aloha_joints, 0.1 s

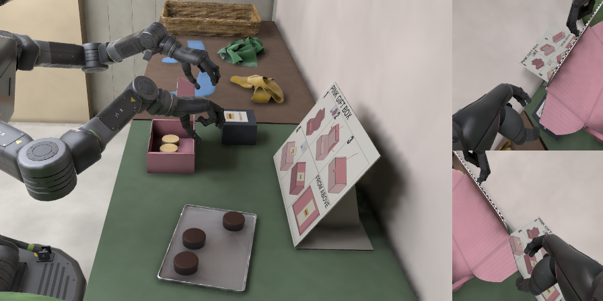R joints 97 45 -79 104 39 -55 47, 656 -142 171, 48 1 -88, 82 36 45, 52, tips 15 13 124, 24 80 125, 7 80 125, -10 40 66, -21 39 59. L joints 77 41 -46 95 52 -55 9, 683 175 177, 47 -9 -88, -74 49 -45, 53, tips 15 -13 124, 24 -80 126, 6 -81 126, -10 -40 66, -21 -39 60. Torso joints 166. Base. Camera 517 -1250 760, 15 85 -50, 99 -14 6
[1.337, 0.714, -0.806, 1.652, 0.913, -0.968, 0.155, 0.55, 0.015, -0.013, 0.124, 0.024, -0.080, 0.126, 0.006, -0.081, 0.126, -0.010, -0.040, 0.066, -0.021, -0.039, 0.060, 1.700, 0.787, -1.377, 1.822, 0.688, -0.968, 0.818, 0.55, 0.015, 0.013, 0.124, 0.024, 0.080, 0.125, 0.007, 0.080, 0.125, -0.010, 0.040, 0.066, -0.021, 0.039, 0.059, 0.166, 0.000, 0.000, 0.000]

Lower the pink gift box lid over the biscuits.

[1.330, 0.710, -0.808, 1.652, 0.905, -0.963, 0.158, 0.54, 0.015, -0.013, 0.124, 0.024, -0.080, 0.126, 0.006, -0.081, 0.126, -0.010, -0.040, 0.065, -0.021, -0.039, 0.060, 1.699, 0.787, -1.377, 1.823, 0.687, -0.968, 0.819, 0.55, 0.015, 0.013, 0.124, 0.024, 0.080, 0.125, 0.007, 0.081, 0.125, -0.010, 0.040, 0.066, -0.021, 0.039, 0.059, 0.166, 0.000, 0.000, 0.000]
